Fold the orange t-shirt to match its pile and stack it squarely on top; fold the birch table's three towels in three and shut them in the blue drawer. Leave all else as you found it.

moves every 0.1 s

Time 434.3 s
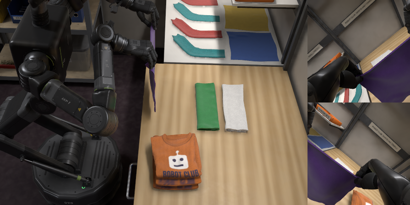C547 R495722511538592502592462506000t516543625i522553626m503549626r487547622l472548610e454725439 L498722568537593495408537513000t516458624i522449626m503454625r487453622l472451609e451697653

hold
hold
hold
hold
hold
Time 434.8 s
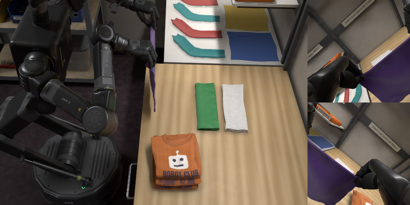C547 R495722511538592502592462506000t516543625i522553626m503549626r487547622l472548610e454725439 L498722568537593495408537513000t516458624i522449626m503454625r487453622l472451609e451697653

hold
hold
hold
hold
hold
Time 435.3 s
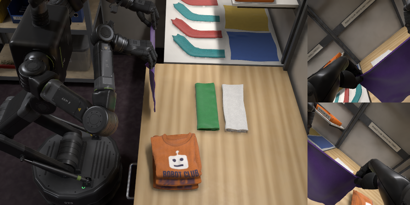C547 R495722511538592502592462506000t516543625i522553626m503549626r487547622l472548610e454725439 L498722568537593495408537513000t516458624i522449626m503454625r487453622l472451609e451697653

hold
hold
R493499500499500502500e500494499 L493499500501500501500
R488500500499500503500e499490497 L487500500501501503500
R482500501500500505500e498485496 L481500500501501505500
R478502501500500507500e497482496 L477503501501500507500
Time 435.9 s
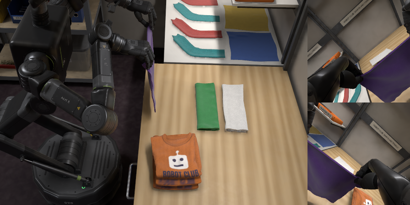C547 R491722511534594502594466506000t516543625i522553626m503549626r487547622l472548610e454722438 L494722568534594495407534514000t516458624i522449626m503454625r487453622l472451609e451696653

R476505501499500509500e496480496 L475505501501500509500
R476508501499500510500e495481494 L476509501501500510500
R478512501500500510500e495486496 L478512501501500510500
R480515501500500510500e494488493 L480516501502500509500
R483520501500500510500e493489494 L484521501502500509500
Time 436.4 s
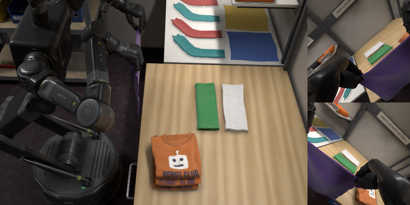C547 R480728512519598501598481506000t516543625i522553626m503549626r487547622l472548610e451714436 L482728569519598497403519514000t516458624i522449626m503454625r487453622l472451609e450695653

R487524501499500509500e492489491 L488525500501501508500
R494528501e494500492 L494528500
R499529500500500501500 L499529500500500501500
R503527499501500498500 L503527500500500498500
R506525499500500497500 L506525500500500497500
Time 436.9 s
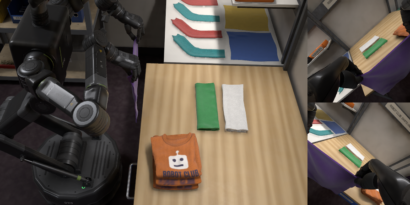C547 R477742512512599501599488506000t516543625i522553626m503549626r487547622l472548610e448715433 L480742569513599498402513515000t516458624i522449626m503454625r487453622l472451609e453701653

R510522499500499495500 L510522500499500495500
R514518499500499493500 L514518500499500494500
R519515499501500492500 L519515500499500492500
R523513499501500492500 L523513499499500492500
R527512498500500492500 L526512499499500492500
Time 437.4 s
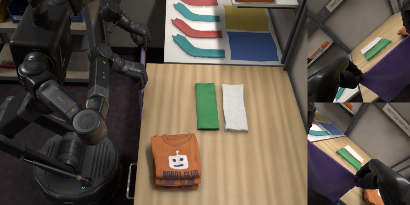C547 R486751511523597502597477506000t516543625i522553626m503549626r487547622l472548610e447723431 L488751569523597497404523515000t516458624i522449626m503454625r487453622l472451609e454709654

R528513498500500492500 L528512499498500492500e501511500
R526514498500500492500 L527513499498500492500
R524514498501500492500 L524514499499500492500
R522516499501500492500 L522515499499500492500
R521517499501500492500 L520517499499500492500
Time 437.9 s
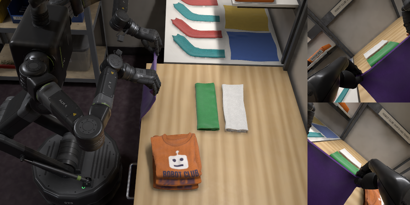C547 R500759511535594502593465506000t516543625i522553626m503549626r487547622l472548610e445731430 L502758568535593495408536514000t516458624i522449626m503454625r487453622l472451609e455716653

R520518499500500492500 L519518499498500492500
R520518499500500492500 L519519500498500492500
R519519499501500492500 L519519500499500492500e502515497
R519519499501500492500 L519519500499500492500e502514497
R519520498501500492500 L519519499498500493500
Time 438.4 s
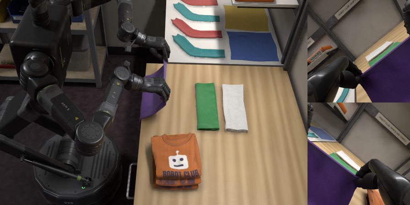C547 R511768510547588503588453505000t516543625i522553626m503548626r487547622l472548610e444739431 L513768568548588493413548514000t516458624i522449626m503454625r487453622l472451609e456724652

R519520499500500492500 L519520499498500493500
R519520499500500492500i497473486 L519520499499500492500
R519519499500500493500 L519519499499500493500
R520519499501500494500 L519519499499500494500
R520519499501500495500e502510507 L519518500499500495500e504512492
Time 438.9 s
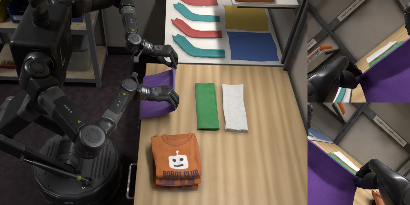C547 R522778510557582503582443505000t516543625i522554626m503548626r487547622l472548610e443746433 L524778567557582491419558512000t516458624i522449626m503454625r487453622l472451609e457733649

R520519498500500496500 L519519500499500496500e504511491
R520518499500500496500 L520518499500500496500e504511490
R518516499500500496500 L518517499500500496500e503513491
R517515499500500496500 L516515500499500496500e503511491
R512512499500500497500 L512511500e502509493
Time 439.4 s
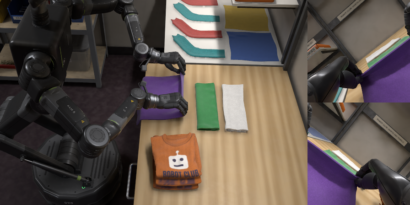C547 R531787509562578503578438505000t516543625i522554626m503548626r487547622l472548610e445751437 L533787567562578491423562512000t516458624i522449626m503454625r487453622l472451609e459739645

R509507499 L509507500500500498500e502507494
R504503500 L504503500e501504497
R501500500500500499500
hold
hold
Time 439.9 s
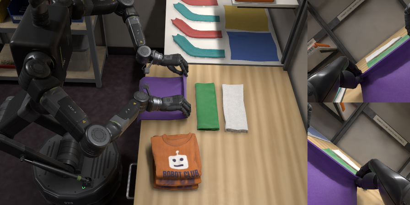C547 R535790509564577504577436505000t516543625i522554626m503548626r487547622l472548610e445752439 L536790567563577491424564512000t516458624i522449626m503454625r487453622l472451609e459740643

L499499500
hold
hold
hold
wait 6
R503499499 L504499500499500499500
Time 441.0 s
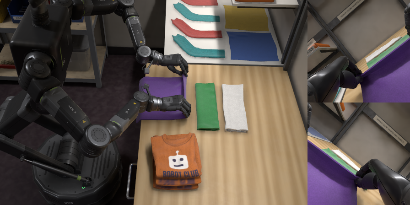C547 R535790509564577504577436505000t516543625i522554626m503548626r487547622l472548610e445752439 L536790567563577491424564512000t516458624i522449626m503454625r487453622l472451609e459740643

R506499499 L508499500
R508498500501500500500 L511499500500499499500
R508498500 L510499500
L506499500
R501499500
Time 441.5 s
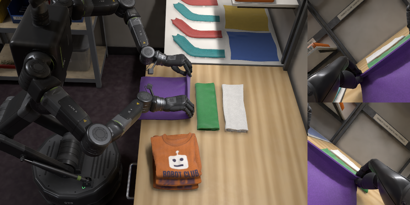C547 R538790509564577504577436504000t516543625i522554626m503548626r487547622l472548610e446752440 L541790567564576491425565511000t516458624i522449626m503454625r487453622l472451609e460741641

hold
hold
R496496500 L497495500
R494493500 L494492500500500501500
R490489501500500501500 L490488500500500502500
R487487501500499502500 L487487501500500503500e499488507
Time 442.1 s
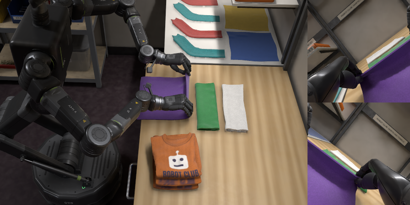C547 R536788509563577504577437504000t516543625i522554626m503548626r487547622l472548610e446752439 L539788566563577491424564511000t516458624i522449626m503454625r487453622l472451609e460740643

R484488501499500503500 L484488501500500503500e499488507
R482491501499500503500 L482491501500500504500
R479496502499500504500 L480496501501500504500
R479498501500500504500e496495493 L479498501501500504500
R478500501500500504500 L478500501501501504500
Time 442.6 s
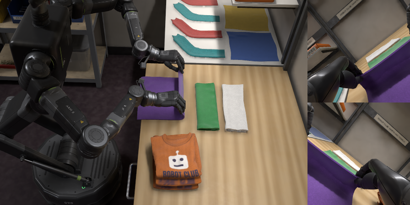C547 R527785510559581504581441505000t516543625i522554626m503548626r487547622l472548610e444749435 L530785567558581491420558512000t516458624i522449626m503454625r487453622l472451609e459736646

R478501501500500504500 L478501501500500504500
R478502501500500504500 L478502501500500504500
R479503501500500504500 L479504501501500504500e498498504
R480506501499500504500 L480506501501500504500
R481509501499500505500 L481508501501500504500
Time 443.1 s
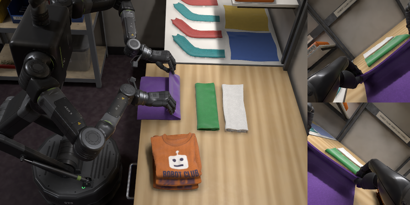C547 R517787510553585503585447505000t516543625i522554626m503548626r487547622l472548610e441749433 L519787567552585492416553512000t516458624i522449626m503454625r487453622l472451609e457736649

R483510501500500504500 L483510500500500504500
R485510501500500504500e497500498 L485510501501500504500
R488509500 L488509501501500503500
R492507500500500502500 L492506500500500503500
L495504500500500502500
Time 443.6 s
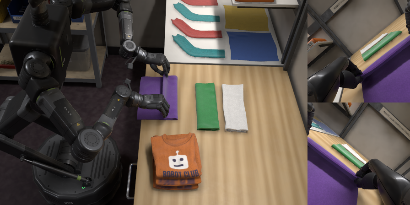C547 R510792510548588503587452505000t516543625i522554626m503548626r487547622l472548610e440750432 L512792568547588493413547513000t516458624i522449626m503454625r487453622l472451609e456738649

hold
R499499500
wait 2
R500498500 L501499500
R502498500 L502499500
R504498500499500501500 L503499500
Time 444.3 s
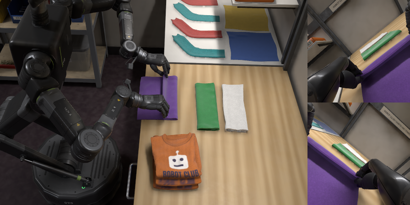C547 R510792510547588503588452505000t516543625i522554626m503548626r487547622l472548610e440750432 L513792568546588493412547513000t516458624i522449626m503454625r487453622l472451609e456738649

R504499500 L504499500
R503498500 L504499500500500499500
R502498500 L503499500
R501498500
hold
hold
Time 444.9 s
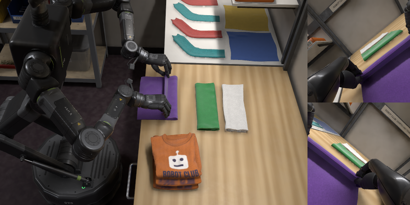C547 R512792510547588503588453506000t516543625i522554626m503548626r487547622l472548610e441750433 L514792568547588493413547513000t516458624i522449626m503454625r487453622l472451609e456738649

R499498500t506544472i497474486m502486492l500501500 L499498500t505460475i496528485m502511493
R499497500t504531483i498483492m501494495r500505501l499505500 L499497500t503472484i498518491m501503496r500495500l499495501
R499496500t501504496i499503499m500509499r500511500l499515501 L499495500t500497497i499498498m500488500r500489500l498488501
R498496500t499484500i500517501m501515500r500520500l500522501 Lt499516501i500485500m500480501r499481500l499481501
Rt499480500i500516499m501520500l501514500 L498497500t499520501i500481500m501482500r500486500l501482500
R499498500t499479501m501516500r500512500l501506499 Lt499521502i500484499m501484500r501490500l502490499
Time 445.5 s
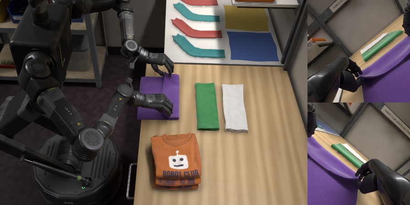C547 R511791510547588503588453506018t515532624i521567626m504563625r487565622l472568610e441750433 L514791568547588493413547513018t515469624i521435626m504436625r487436622l471433610e456737649

Rt500491500i500503499m500507500l501504499 Lt500508500i500494499m500493500r501494500l501495499
Rt500498500m500501500 Lt500501500i500501500m500498501
Rt500501500i500499500
Ri500499500m500499500
Rt500501500
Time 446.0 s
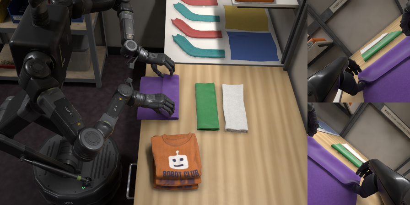C547 R512791510547588502588453506031t515524624i521570625m504570625r487570622l472572609e441749433 L514791568547588493413547513030t515476624i521431626m504431626r488430622l472428609e456737649

R497499500500500499500 L497499501
R492498501501500498500 L493499501500500498500
R486498501501500496500 L487498501500500496500e498502503
R481497501501500494500 L481497501499501494500e496505503
R477496501500500491500 L478495501499500491500e494509505
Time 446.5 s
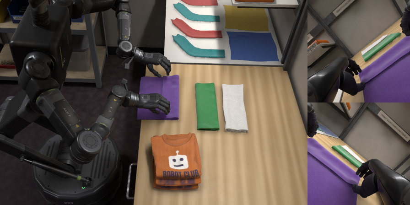C547 R506790511552585503585447505030t515524624i521569625m504569625r487570622l472572609e438751432 L509790568552585492416553513030t515476624i521431626m504431626r488430622l472428609e455738650

R475494501500500489500 L474494502499500489500e493512504
R473494501501500488500e488509496 L473494501499500488500
R472496501501499488500 L472496501498501488500
R471498501501499487500 L472498501498501488500
R470500500501499488500 L470500501498501488500
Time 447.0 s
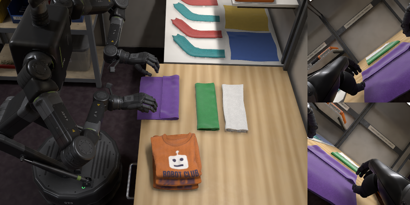C547 R493788511569572505572431505030t515524624i521569625m504569625r487570622l472572609e432757429 L496788568568572489429569512030t515476624i521431626m504431626r488430622l472428609e451745652

R470501498501498488500 L470501500498501488500e493518499
R471502497501498488500 L470501500498502488500e493518497
R473502498501498488500 L473501500498502488500e493517497
R475502498501499487500 L475502500498502488500e490519498
R477505498501499487500 L478505500497502487500e485523499
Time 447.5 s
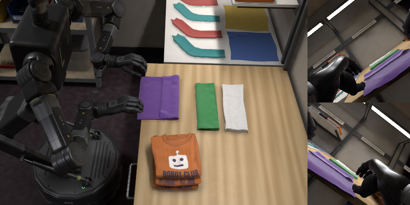C547 R480788510583555508555417505030t515524624i521569625m504569625r487570622l472572609e423763427 L482788568582556485445583511030t515476624i521431626m504431626r488430622l472428609e447755651

R479510498501498487500 L480511500497502487500e480527499
R482515499501498487500 L482516501497502487500e478527499
R485518499501498487500 L485518501497502488500e479525498
R489518499501498490500 L488518501498501490500e482521497
R492515499501498493500 L492515500498501492500e486517497
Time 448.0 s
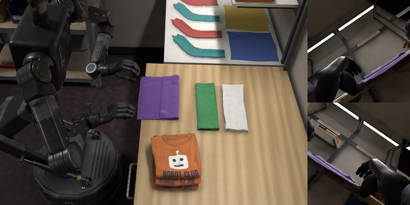C547 R472795509592537512537407505030t515524624i521569625m504569625r487570622l472572609e418768429 L475795568591537480464593508030t515476624i521431626m504431626r488430622l472428609e437767651

R495510499501499495500 L495510500499501495500e490510498
hold
hold
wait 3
R501500500 L501500501
L502500501
